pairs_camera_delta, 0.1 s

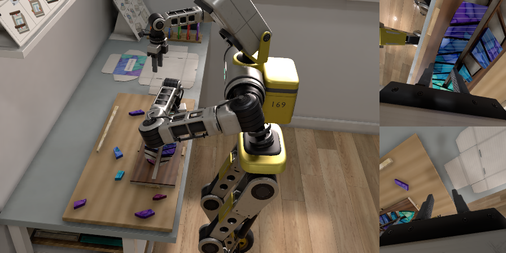R -142 -265 1888, -3 80 60, 34 -55 76, 45. L -73 20 1706, -3 80 60, -99 4 -10, 42. Base. Camera 1097, 3 -80 -60

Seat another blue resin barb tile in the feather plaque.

R: position x=+0 y=+0 z=+0 | L: position x=+0 y=+2 z=+2 rotation rx=+0.0 ry=-0.1 rz=+0.0 grip=-3 | base forward=+0 left=+0 turn_left=+0.0
